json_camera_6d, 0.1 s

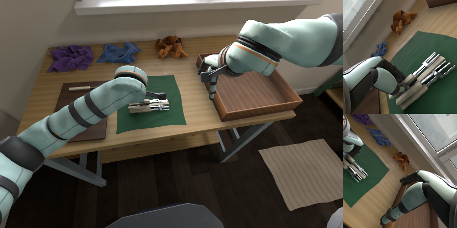R 101 -88 441, -5 54 84, -18 -83 53, 81, tips 13 -10 103, 18 89 104, 3 90 105. L -108 -55 561, -5 54 84, 16 83 -53, 8, tips 13 -27 105, 17 -47 106, 3 -48 105. Base. Camera 488, 5 -54 -84
{"right": {"position": [0.101, -0.088, 0.441], "rotation": [-0.982, 0.128, -0.137, -0.182, -0.831, 0.526], "gripper": 0.081, "thumb": [0.013, -0.010, 0.103], "index": [0.018, 0.089, 0.104], "middle": [0.003, 0.090, 0.105]}, "left": {"position": [-0.108, -0.055, 0.561], "rotation": [0.987, -0.108, 0.123, 0.157, 0.834, -0.529], "gripper": 0.008, "thumb": [0.013, -0.027, 0.105], "index": [0.017, -0.047, 0.106], "middle": [0.003, -0.048, 0.105]}, "base": [0.000, 0.000, 0.000]}

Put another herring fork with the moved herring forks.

{"right": {"position": [0.101, -0.088, 0.441], "rotation": [-0.982, 0.129, -0.137, -0.182, -0.831, 0.526], "gripper": 0.081, "thumb": [0.013, -0.010, 0.103], "index": [0.018, 0.089, 0.104], "middle": [0.003, 0.090, 0.105]}, "left": {"position": [-0.108, -0.052, 0.563], "rotation": [0.986, -0.110, 0.124, 0.159, 0.834, -0.528], "gripper": 0.000, "thumb": [0.015, -0.045, 0.098], "index": [0.017, -0.035, 0.101], "middle": [0.004, -0.044, 0.103]}, "base": [0.000, 0.000, 0.000]}
